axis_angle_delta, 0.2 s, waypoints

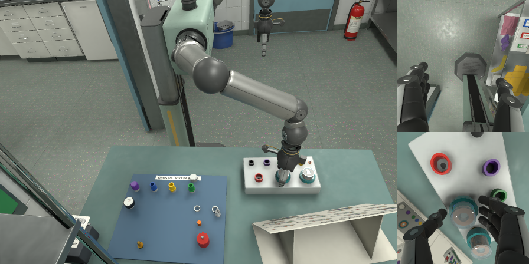R 448 -543 78, -4 1 -100, 27 96 0, 62, tips 0 -41 145, 23 38 146, 0 39 146, -23 38 146. L 381 155 235, 0 0 -100, 0 -100 0, 126, tips 0 76 145, 23 -74 147, 0 -74 147, -23 -74 147. Base. Camera 312 -1157 945, -19 68 -71, 98 14 -12

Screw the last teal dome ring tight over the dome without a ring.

right position: 0.0 0.0 0.0; rotation: 0.04 0.00 1.00 49.7; gripper: 6.2; thumb: 0.0 0.0 0.0; index: 0.0 0.0 0.0; middle: 0.0 0.0 0.0; ring: 0.0 0.1 0.0
left position: 0.0 0.0 0.0; rotation: -0.68 -0.71 0.21 0.1
base: 0.0 0.0 0.0
